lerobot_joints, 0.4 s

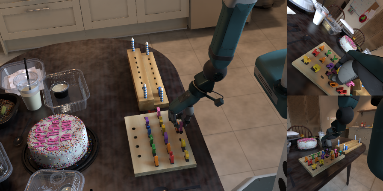R joints -88 39 128 -24 -2, 62 470 92, 2 0 -100, 0 100 0, 1, tips 15 34 124, 16 56 125, 6 44 72. Torso joints 664. Base. Camera -874 698 1016, 77 -9 -63, -16 -99 -6
{"j1.pos": -88.1, "j2.pos": 38.9, "j3.pos": 128.4, "j4.pos": -24.4, "j5.pos": -2.1, "grip.pos": 1, "thumb_x.pos": 15.1, "thumb_y.pos": 33.6, "thumb_z.pos": 124.1, "index_x.pos": 16.0, "index_y.pos": 56.0, "index_z.pos": 125.4, "middle_x.pos": 6.4, "middle_y.pos": 43.9, "middle_z.pos": 72.1, "t1.pos": 663.6, "forward.pos": 0.0, "left.pos": 0.0, "turn_left.pos": 0.0}

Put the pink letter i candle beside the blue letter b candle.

{"j1.pos": -88.1, "j2.pos": 31.5, "j3.pos": 125.3, "j4.pos": -12.4, "j5.pos": -2.1, "grip.pos": 0, "thumb_x.pos": 15.3, "thumb_y.pos": 35.5, "thumb_z.pos": 123.6, "index_x.pos": 16.3, "index_y.pos": 54.0, "index_z.pos": 124.6, "middle_x.pos": 6.4, "middle_y.pos": 43.8, "middle_z.pos": 71.5, "t1.pos": 663.5, "forward.pos": -0.1, "left.pos": 0.0, "turn_left.pos": 0.0}
